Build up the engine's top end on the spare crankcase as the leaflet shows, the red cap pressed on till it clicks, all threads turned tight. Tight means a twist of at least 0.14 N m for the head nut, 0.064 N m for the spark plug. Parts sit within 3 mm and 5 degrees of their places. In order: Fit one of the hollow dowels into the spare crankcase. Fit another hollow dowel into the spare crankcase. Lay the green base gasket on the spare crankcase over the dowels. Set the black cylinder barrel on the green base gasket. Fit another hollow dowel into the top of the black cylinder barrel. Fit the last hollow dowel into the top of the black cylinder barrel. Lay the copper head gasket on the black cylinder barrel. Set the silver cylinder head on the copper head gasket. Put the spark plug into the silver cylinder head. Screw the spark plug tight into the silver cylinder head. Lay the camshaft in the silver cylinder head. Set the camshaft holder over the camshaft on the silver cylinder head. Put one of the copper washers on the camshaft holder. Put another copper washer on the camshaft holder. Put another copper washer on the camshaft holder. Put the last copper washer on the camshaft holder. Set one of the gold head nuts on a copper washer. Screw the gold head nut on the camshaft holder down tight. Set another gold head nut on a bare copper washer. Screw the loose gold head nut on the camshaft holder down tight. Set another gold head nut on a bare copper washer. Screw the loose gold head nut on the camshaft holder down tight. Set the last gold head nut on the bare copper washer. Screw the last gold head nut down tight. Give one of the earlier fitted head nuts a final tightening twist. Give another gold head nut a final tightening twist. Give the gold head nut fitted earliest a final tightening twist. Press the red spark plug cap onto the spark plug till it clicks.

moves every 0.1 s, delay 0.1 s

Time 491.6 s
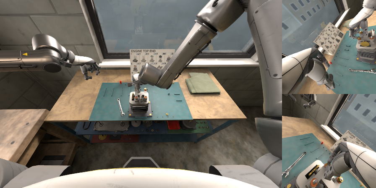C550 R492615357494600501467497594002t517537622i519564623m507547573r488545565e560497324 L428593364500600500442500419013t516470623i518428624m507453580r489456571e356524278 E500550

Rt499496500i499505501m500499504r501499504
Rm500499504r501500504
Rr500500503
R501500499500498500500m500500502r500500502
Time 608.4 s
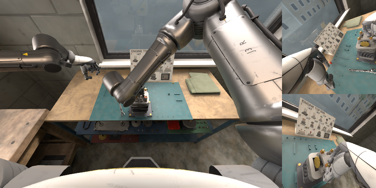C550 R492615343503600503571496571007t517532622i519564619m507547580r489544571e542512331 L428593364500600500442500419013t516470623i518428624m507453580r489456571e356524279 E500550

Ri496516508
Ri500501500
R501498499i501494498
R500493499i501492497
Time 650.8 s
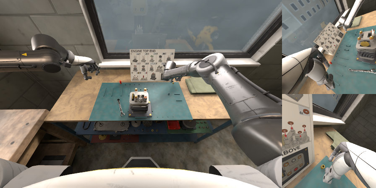C550 R580657422502600506595496530012t516531622i518571624m507547580r489544571e575563335 L427593364500600500442500419013t516470623i518428624m507453580r489456571e355524278 E500550

R500518503
R501516501
R501511499
R501504498
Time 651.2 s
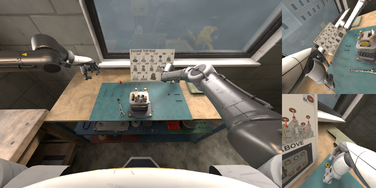C550 R580665423502600506596497529012t516531622i518571624m507547580r489544571e569573333 L427594364500600500442500419013t516470623i518428624m507453580r489456571e355524278 E500550

hold
hold
hold
Rt500502500i500498500
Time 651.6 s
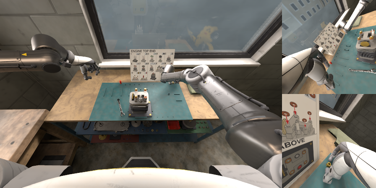C550 R580665423502600506596496529012t516531622i518571624m507547580r489544571e569574333 L427593364500600500442500419013t516470623i518428624m507453580r489456571e355524278 E500550

Rt501505500i501495500
hold
Rt501505500i501495500
Rt501505500i500495500
Rt501505500i500495500
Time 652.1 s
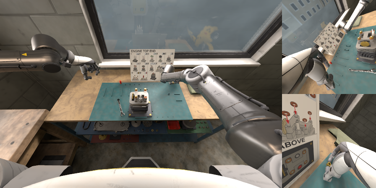C550 R580665423502600506596496529004t517536622i519566624m507547580r489544571e569574333 L427593364500600500442500419013t516470623i518428624m507453580r489456571e355524278 E500550

Rt501505500i500495500
Rt500502499i500497498
Rt501507498i501493497m500500497r500500497
Rt501511496i502489495
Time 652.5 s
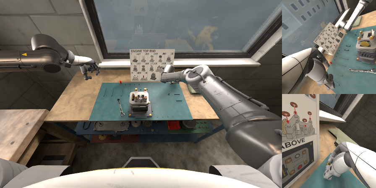C550 R580665424502600506596496529000t518539622i519563624m507547580r489544571e569574333 L427593364500600500442500419013t516470623i518428624m507453580r489456571e355524278 E500550

Rt501511497m500500496r500500497
Rt501511496m500500497r500500497
Rt501511496m500500497r500500497
Rt501511496m500500497r500500497
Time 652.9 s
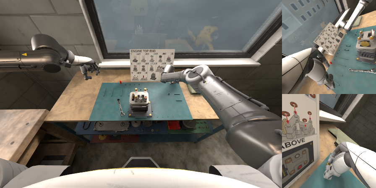C550 R580665423502600506596496529000t518539623i519563624m507547576r489544567e569574333 L427593364500600500442500419013t516470623i518428624m507453580r489456571e355524278 E500550

Rt501511496m500500497r500500497
hold
Rt501511496m500500497r500501497
hold
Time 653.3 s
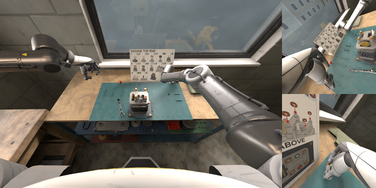C550 R580665423502600506596496529000t518539623i519563624m507547572r489544564e569574333 L427593364500600500442500419013t516470623i518428624m507453580r489456571e355524278 E500550

R501498496t501511496m500500497r500501498
hold
Rt501511496m500501498r500501498
hold
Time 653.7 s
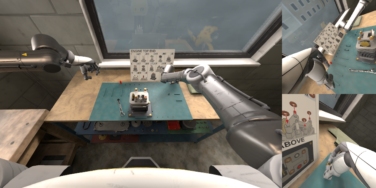C550 R580665423502600506596496529000t518539623i519563624m507547569r489545561e570573333 L427593364500600500442500419013t516470623i518428624m507453580r489456571e355524278 E500550

hold
R501491498
R500482497
R494473490501494500500e521461504
R485469481500487500500
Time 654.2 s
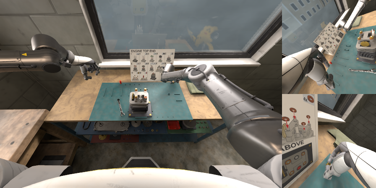C550 R580661423502600507595496530000t518539623i519563624m507548568r489546560e575564334 L427594364500600500442500419013t516470623i518428624m507453580r489456571e355524278 E500550

R478467469499479501500
R470468462499474501500e543457490
R467468460499471501500
R466469461499471501500
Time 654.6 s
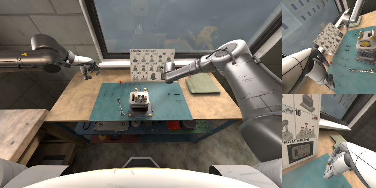C550 R568648410501600507581495558000t518539623i519563624m507548568r489546560e592543331 L427594364500600500442500419013t516470623i518428624m507453580r489456571e355524278 E500550

R466470461499471501500
R466471461499471501500
R466471460498470501500e517474487
R466472460498470501500e514475487
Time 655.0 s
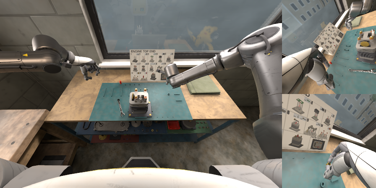C550 R554635394498600507550495587000t518539623i519563624m507548568r489546560e602531325 L427594364500600500442500419013t516470623i518428624m507453580r489456571e355524278 E500550

R464473459499470501500e512478488
R464475459499471501500e511481489
R464477459499471501500e507483491
R463478458499470501500
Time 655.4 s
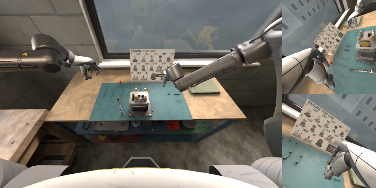C550 R538623377495600505509496599000t518539623i519563624m507548568r489546560e606522321 L427593364500600500442500419013t516470623i518428624m507453580r489456571e355524278 E500550

R463479457499470500500
R463480458499471500500
R463481458499471501500e496485497
R463481458499471501500
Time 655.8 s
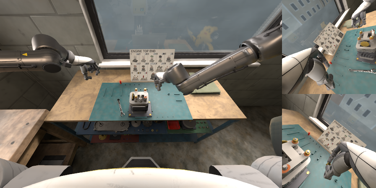C550 R522615360494600502467496594000t518539623i519563624m507548568r489546560e606516318 L427594364500600500442500419013t516470623i518428624m507453580r489456571e355524278 E500550

R465482460499472500500
R469486465499476500500
R479497476499484501500
R490506488499491501500
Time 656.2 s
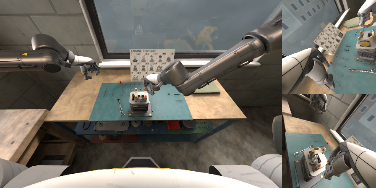C550 R508608344494600500435497576000t518539623i519563624m507548568r489546560e602511319 L427593364500600500442500419013t516470623i518428624m507453580r489456571e355524279 E500550

R497507496
hold
hold
R501499498
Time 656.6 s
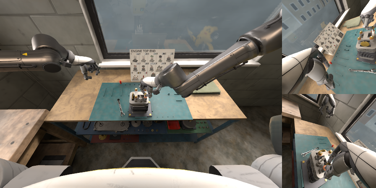C550 R506611342494600498432497573000t518539623i519563624m507548568r489546560e601513320 L427593364500600500442500419013t516470623i518428624m507453580r489456571e355524278 E500550

hold
R502501499
R502503500501500501500
hold
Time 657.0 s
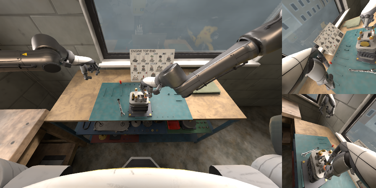C550 R506611342493600498432497573000t518539623i519563624m507548568r489546560e602514320 L427593364500600500442500419013t516470623i518428624m507453580r489456571e355524278 E500550

hold
R501500499
hold
hold
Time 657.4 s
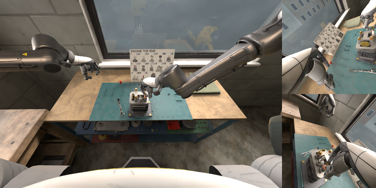C550 R506612343493600499432496573000t518539623i519563624m507548568r489546560e603515320 L427593364500600500442500419013t516470623i518428624m507453580r489456571e355524278 E500550

hold
hold
R501500500
hold
hold
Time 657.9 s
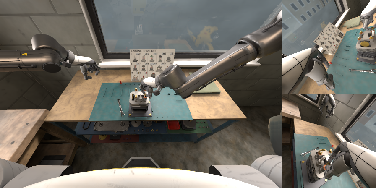C550 R506612343493600499432496573000t518539623i519563624m507548568r489546560e603515321 L427593364500600500442500419013t516470623i518428624m507453580r489456571e355524278 E500550

hold
R501499498
R502500497
R502502498
R501504499
R501504499e496503503
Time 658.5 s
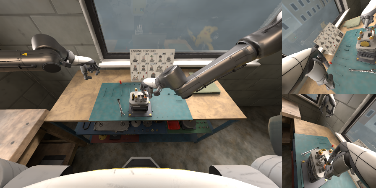C550 R507613343493600499432496573000t518540622i519562624m507548568r489546560e603517321 L427593364500600500442500419013t516470623i518428624m507453580r489456571e355524278 E500550

R501504498t501510496m500501499r500501500
R500504498t501511496
R500506498t501510497i501491496
R501506499t501510497
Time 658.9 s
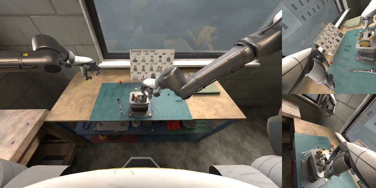C550 R506614343493600500432495573000t518540622i520560623m507549568r489546560e602517322 L427594364500600500442500419013t516470623i518428624m507453580r489456571e355524279 E500550

R502506500500500500500t501511497
Rt501510496
Rt501511497
Rt501511497
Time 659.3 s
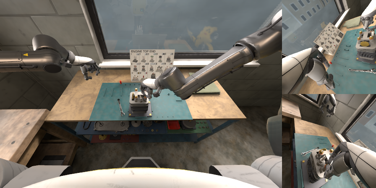C550 R506614343493600500431495573000t518540622i519559622m507549568r489547560e603517322 L427594365500600500442500419013t516470623i518428624m507453580r489456571e355524279 E500550

Rt501511497
Rt501511497
Rt501511496
R502506499500504500500t501511497
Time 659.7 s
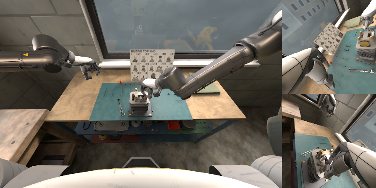C550 R506614343492600500431495573000t518540622i519559623m507549568r489547560e603517322 L427594365500600500442500419013t516470623i518428624m507453580r489456571e355524279 E500550

R503506499500517500500t501510497i501493497
R503506499500530500500t501510497e482510512
R503506499499537500500t501510497i501493497e471508516
R502506499500539499500t501509497e462507519
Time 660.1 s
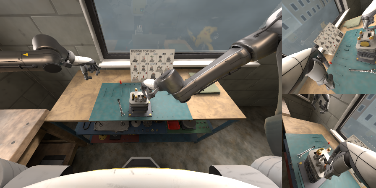C550 R506613343492600502455495589000t518539622i519560622m507549568r489547560e596519326 L427593365500600500442500419013t516470623i518428624m507453580r489456571e355524279 E500550

R502506498500539499500t501509498e458507519
R502506498500538499500t501510498i501494498e456505517
R502506498500538499500t501509498e454505515
R502506497499539498500t501510497e455506513
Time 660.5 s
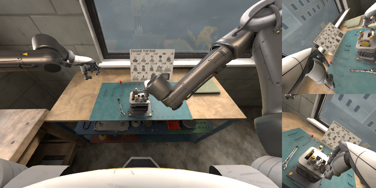C550 R507614343493600506510495599000t518539622i519559622m507549568r489547560e580520332 L427593364500600500442500419013t516470623i518428624m507453580r489456571e356524279 E500550

R502506498499539498500t501509497e457507510
R502506497500535499500t501509497e464507507
R502506497500521499500t501509498
Rt500506499i500496499m500499502r500499502
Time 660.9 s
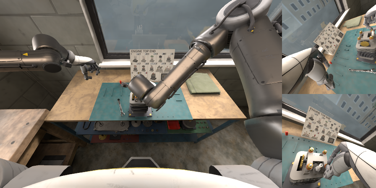C550 R507614343497600508557495582000t518540622i519560623m507549568r489547560e568520334 L428593364500600500442500419013t516470623i518428624m507453580r489456571e356524279 E500550

Rt500501500i500499500m500499505r500498504
R503506498t500498500i500502500m500499506r500498505
Rt499496500i499503500m500499506r500499505
Rt499495500i499505500m500499504r500499505
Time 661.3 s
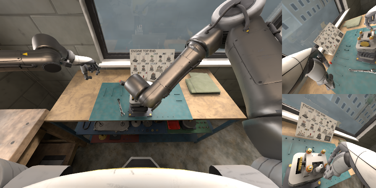C550 R507614342498600507559495580001t518538622i519562623m507548573r489544564e566521334 L428593364500600500442500419013t516470623i518428624m507453580r489456571e355524279 E500550

Rt499495500i499506500m500499504r500499504
Rm500500502r500499504
Rm499500502
R501499499500496500500i500501501m499500502r500500502
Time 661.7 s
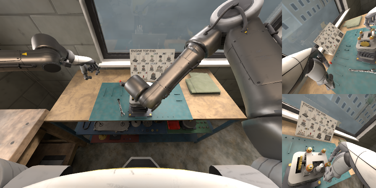C550 R507615342498600507559495580008t517533622i518568623m507547577r489543570e566521334 L428593364500600500442500419013t516470623i518428624m507453580r489456571e356524278 E500550

R501499500499479499500m500500502
R502500500499462499500m500500502e535497495
R503500499499454499500
R502499499499452499500e549498488
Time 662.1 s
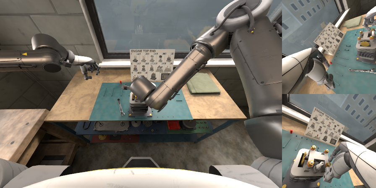C550 R507616342498600505526496596009t517533622i518569624m507547580r489543571e578520332 L428594364500600500442500419013t516470623i518428624m507453580r489456571e356524278 E500550

R501499499500452499500e550498485
R501499499500452500500t500502500i500497500
R501499499500452500500t501504500i501495500e543496480
R501499499500461500500i501495500
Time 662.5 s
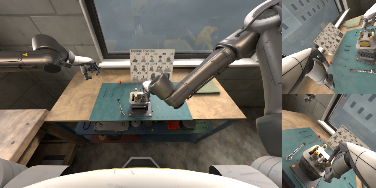C550 R507616342498600503458497591007t517534622i518568624m507547580r489543571e596519325 L427594364500600500442500419013t516470623i518428624m507453580r489456571e355524278 E500550

R501499499500495500500t500504500i500495499
R501499499500528501500e480505511
R500499498500544501500t500504498i500495497m500500497r500500498
R500499498500548500500t500506497i501493496r500500497e452502518
